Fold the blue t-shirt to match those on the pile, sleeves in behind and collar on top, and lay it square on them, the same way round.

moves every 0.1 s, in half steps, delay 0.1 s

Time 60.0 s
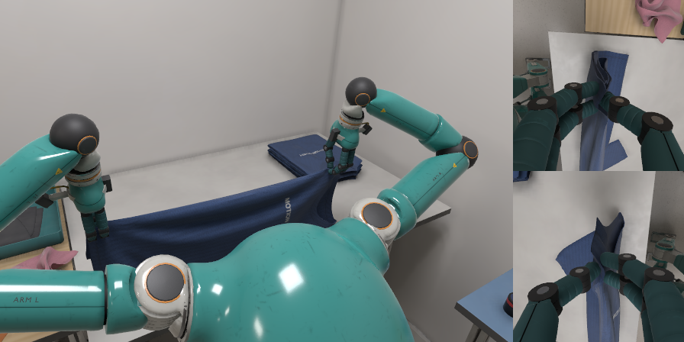C529 R559619476488597522547525415000t500494646i512510646m488512647e631597458 L423617399488597521452476584000t500508645i512493646m488494646e391599338

hold
R500500500
hold
hold
hold
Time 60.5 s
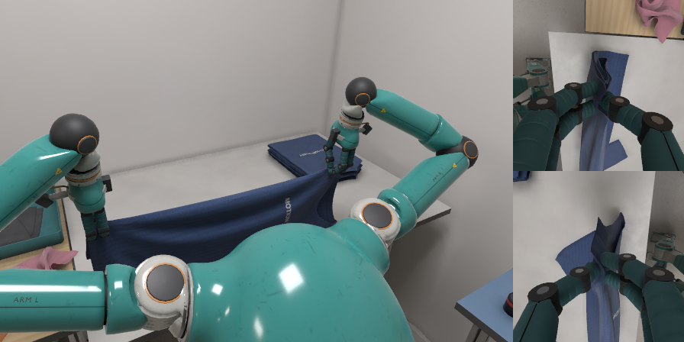C529 R559619476488597522547525415000t500494646i512510646m488512647e631597458 L423617399488597521452476584000t500508645i512493646m488494646e391599338

R503506486497504499500 L489504511497504499500
R505510474495508498500 L479510524494508496500
R504512479492510497500 L477514529494510496500
R502514488492508497500 L477514529495508498500
R498516496494506496500 L481516527493506499500
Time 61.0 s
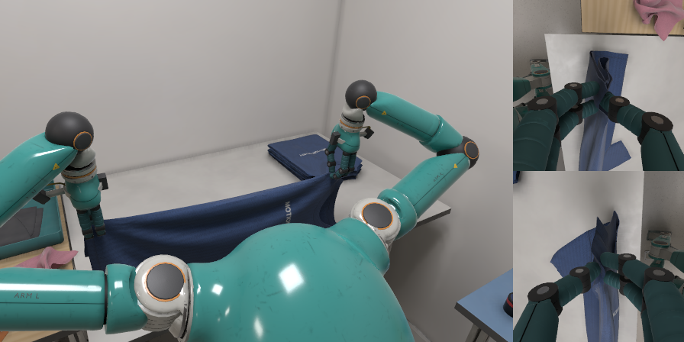C529 R560621472491598519543521412000t500494646i512510646m488512647e632598458 L420619403491598518456480588000t500508645i512493646m488494646e391599339

R496518506494504496500 L485518528492504497500
R489520520492502497500 L486520529494502496500
R485522532492502497500 L486522529494502496500
R485522532495500498500 L485522528495500498500
R487520531495500498500 L487522527495500498500
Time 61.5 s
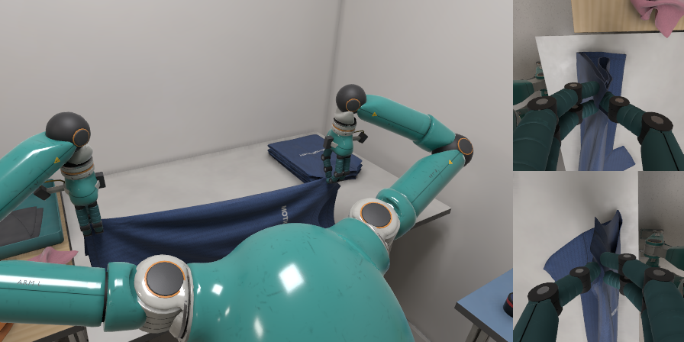C529 R557627476495599512541513410000t500494646i512510646m488512647e628597462 L415625412495599511459488590000t500508645i512493646m488494646e389598345

R488520529495500498500 L487520527495500498500
R487522527495500498500 L487522527
R487524527e490496508 L487522527497500499500
R487522527497500499500 L489522526497500497500
R489522526497500499500 L488524524496500500500
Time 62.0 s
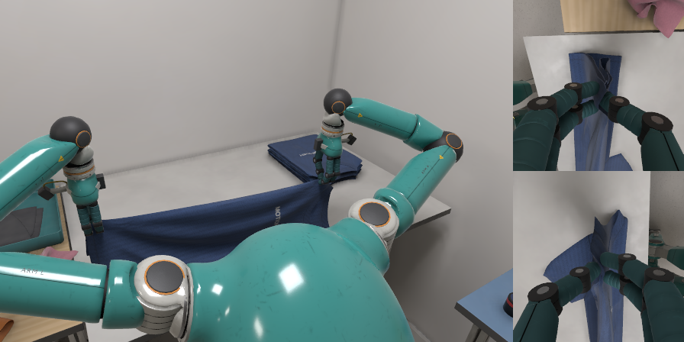C529 R554633484497600507541508409000t500494646i512510646m488512647e625597466 L412631420497600506459493591000t500508645i512493646m488494646e388598351

R491526525497500497500 L488526524497500499500
R488526524497500499500 L488526524497500499500
R487526522497500499500 L487526522497500499500
R490528523497500499500 L489528522497500499500
R490528523497500499500 L490528523497500499500
